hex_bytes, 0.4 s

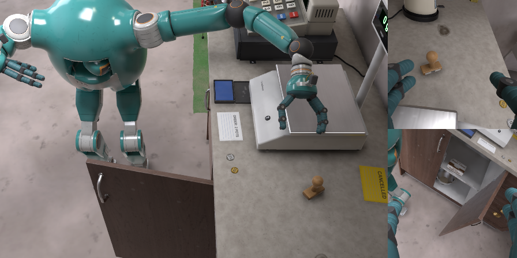R -480 850 956, 79 59 16, 44 -38 -81, 126, tips 0 -75 146, 12 74 147, -12 74 147. L 313 886 781, -4 46 -89, -99 -16 -3, 96, tips 0 57 145, 12 -56 147, -12 -56 147. Camera 1945, 0 76 66, 100 -1 0

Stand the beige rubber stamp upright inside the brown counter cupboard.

8008008008008008000008008008008008008008008008008716B7B58A0172A6CB3C0800800800800800800800800800
